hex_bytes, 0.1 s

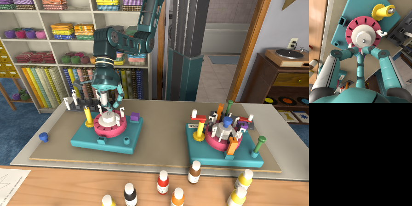R -167 392 514, 0 100 2, 8 -2 100, 13, tips 0 -14 152, 13 7 153, -13 7 153. Base. Camera 559, 0 59 80, 100 0 0

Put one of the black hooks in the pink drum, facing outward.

88E8DB7FB7CF7E3765EA8800800800800800800800800800800800800
